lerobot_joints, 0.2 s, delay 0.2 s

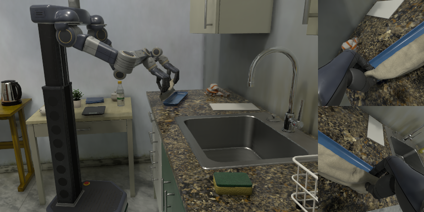R joints 1 66 -86 80 28 -91 92, 514 49 997, 1 0 -100, 97 -24 1, 1, tips 16 38 123, 21 54 125, 4 53 125, -13 49 121, -28 51 109. L joints 45 36 -43 88 32 -76 -11, 564 273 996, 1 0 -100, -97 24 -1, 0, tips 16 -39 124, 23 -52 126, 4 -47 125, -13 -47 122, -27 -49 109. Torso joints 700. Base. Camera 634 -1478 1334, -9 96 -27, 100 9 -1
{"right_j1.pos": 1.4, "right_j2.pos": 66.0, "right_j3.pos": -85.9, "right_j4.pos": 80.4, "right_j5.pos": 28.2, "right_j6.pos": -91.0, "right_j7.pos": 91.8, "right_grip.pos": 1, "right_thumb_x.pos": 15.8, "right_thumb_y.pos": 37.8, "right_thumb_z.pos": 122.7, "right_index_x.pos": 21.2, "right_index_y.pos": 53.7, "right_index_z.pos": 124.7, "right_middle_x.pos": 4.0, "right_middle_y.pos": 53.4, "right_middle_z.pos": 124.5, "right_ring_x.pos": -12.6, "right_ring_y.pos": 49.2, "right_ring_z.pos": 121.2, "right_little_x.pos": -28.1, "right_little_y.pos": 51.3, "right_little_z.pos": 109.4, "left_j1.pos": 45.1, "left_j2.pos": 35.5, "left_j3.pos": -42.8, "left_j4.pos": 88.0, "left_j5.pos": 32.4, "left_j6.pos": -76.3, "left_j7.pos": -10.6, "left_grip.pos": 0, "left_thumb_x.pos": 16.1, "left_thumb_y.pos": -38.6, "left_thumb_z.pos": 123.5, "left_index_x.pos": 23.0, "left_index_y.pos": -51.5, "left_index_z.pos": 126.0, "left_middle_x.pos": 3.9, "left_middle_y.pos": -47.4, "left_middle_z.pos": 124.8, "left_ring_x.pos": -12.9, "left_ring_y.pos": -47.2, "left_ring_z.pos": 121.6, "left_little_x.pos": -27.2, "left_little_y.pos": -48.9, "left_little_z.pos": 109.4, "t1.pos": 700.0, "forward.pos": 0.0, "left.pos": 0.0, "turn_left.pos": 0.0}

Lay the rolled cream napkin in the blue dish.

{"right_j1.pos": 1.6, "right_j2.pos": 67.8, "right_j3.pos": -87.9, "right_j4.pos": 74.0, "right_j5.pos": 23.8, "right_j6.pos": -84.3, "right_j7.pos": 90.8, "right_grip.pos": 0, "right_thumb_x.pos": 15.8, "right_thumb_y.pos": 40.3, "right_thumb_z.pos": 122.1, "right_index_x.pos": 21.0, "right_index_y.pos": 51.1, "right_index_z.pos": 123.8, "right_middle_x.pos": 4.0, "right_middle_y.pos": 52.3, "right_middle_z.pos": 124.0, "right_ring_x.pos": -12.6, "right_ring_y.pos": 49.8, "right_ring_z.pos": 121.3, "right_little_x.pos": -28.0, "right_little_y.pos": 51.8, "right_little_z.pos": 109.4, "left_j1.pos": 39.1, "left_j2.pos": 39.5, "left_j3.pos": -40.7, "left_j4.pos": 79.1, "left_j5.pos": 33.9, "left_j6.pos": -65.5, "left_j7.pos": -10.8, "left_grip.pos": 0, "left_thumb_x.pos": 16.9, "left_thumb_y.pos": -53.1, "left_thumb_z.pos": 117.3, "left_index_x.pos": 20.3, "left_index_y.pos": -40.0, "left_index_z.pos": 121.7, "left_middle_x.pos": 4.4, "left_middle_y.pos": -43.5, "left_middle_z.pos": 122.5, "left_ring_x.pos": -12.9, "left_ring_y.pos": -47.8, "left_ring_z.pos": 121.6, "left_little_x.pos": -27.5, "left_little_y.pos": -49.7, "left_little_z.pos": 109.4, "t1.pos": 699.7, "forward.pos": 0.1, "left.pos": 0.0, "turn_left.pos": 0.0}
